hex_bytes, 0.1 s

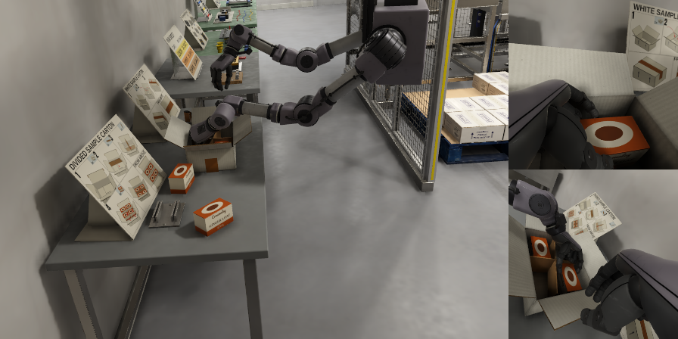R -176 576 1916, -7 99 -9, -69 -12 -72, 18, tips 15 30 124, 22 63 126, 5 63 125, -11 40 66, -27 38 59. L -271 735 1749, -2 72 69, 99 -6 10, 39, tips 15 -9 124, 24 -81 126, 5 -45 62, -12 -43 55, -28 -40 51. Base. Camera 814, -3 46 89, 100 7 0

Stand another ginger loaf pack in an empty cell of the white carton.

800800800800800800CFA8008008008008008008008008008008008008008008008008008008008008008B18038227F48077E47F980080180C7FF80780D7FC7FC811800800800
